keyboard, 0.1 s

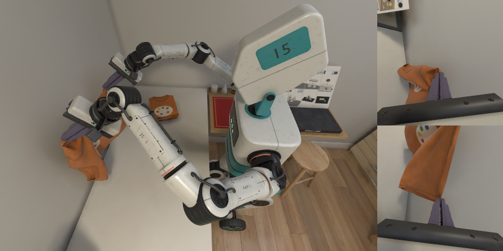R -362 488 637, -79 62 -1, -62 -79 0, 3. L -358 425 309, -81 58 -1, -58 -81 -6, 2. Base. Camera 1675, 1 77 64, 100 -1 0

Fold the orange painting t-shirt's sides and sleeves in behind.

R> d7 f9 l1 x3 L> d7 f8 l1 x2
